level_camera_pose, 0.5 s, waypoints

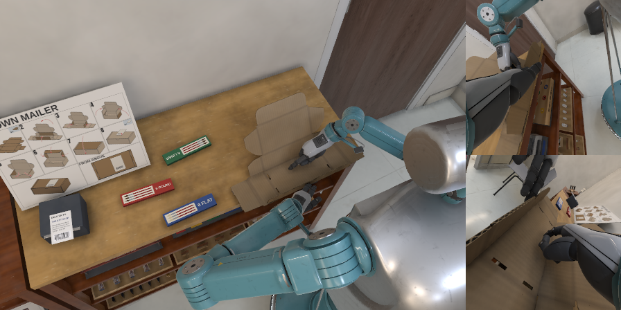R 289 1154 658, -11 99 12, -91 -5 -41, 0, tips 33 78 95, 27 114 120, 5 40 64. L 237 1138 452, 1 100 1, -51 1 -86, 27, tips 56 -104 74, 27 -144 97, 10 -148 108. Base. Camera 1964, 3 87 50, 100 -3 0
R572788414489599512409495459000t500500500i500500500m500500500 L559784363501600501449501414027t500500500i500500500m500500500 B500500500

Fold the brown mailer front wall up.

R573791414494599514409500459000i505488503m500500501 L554789373500600500452500412032t499500500m491489487
